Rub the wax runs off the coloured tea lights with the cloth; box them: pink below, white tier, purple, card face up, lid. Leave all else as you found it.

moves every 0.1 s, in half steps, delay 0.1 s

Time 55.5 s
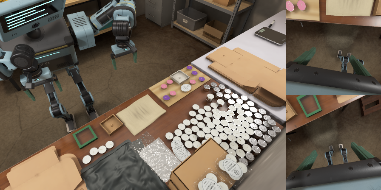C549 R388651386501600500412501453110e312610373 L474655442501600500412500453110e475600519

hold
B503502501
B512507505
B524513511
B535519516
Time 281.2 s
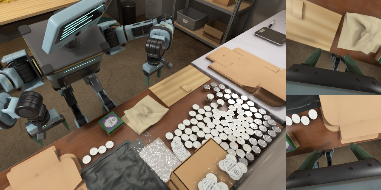C549 R404667339501600500421501439103e327623337 L512666422500600500427500432076e532624495

hold
hold
hold
hold
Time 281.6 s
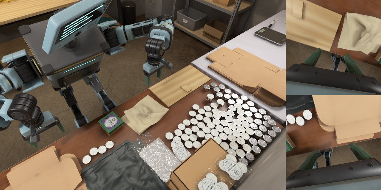C549 R401667338500600500420500439103e324624337 L512667422500600500427500432076e532624495

hold
hold
hold
hold
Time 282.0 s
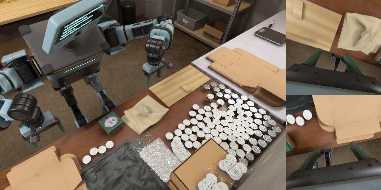C549 R401667337500600500420500439103e324624337 L512667422500600500427500432076e532624495

hold
hold
hold
hold
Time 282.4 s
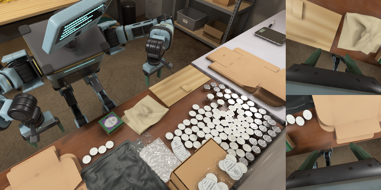C549 R401667337500600500420500440103e324624337 L512667422500600500427500432076e532624495

done
